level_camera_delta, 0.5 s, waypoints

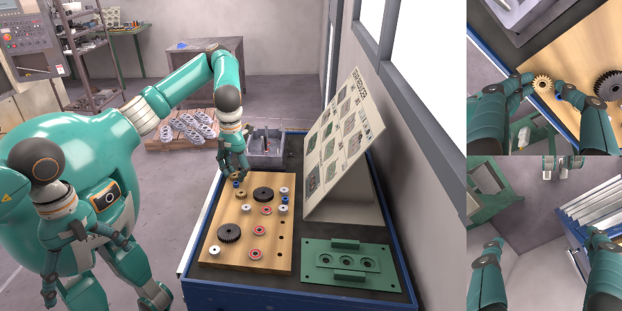R -303 461 388, 0 100 0, 60 0 80, 126, tips 0 -75 146, 12 74 147, -12 74 147. L -39 534 765, 0 100 1, 66 0 -75, 32, tips 0 25 145, 12 -24 147, -12 -24 147. Base. Camera 1534, -4 52 85, 100 8 0

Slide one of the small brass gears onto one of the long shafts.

R500500500 L500500500500500500476t500492500i500509500m500509500
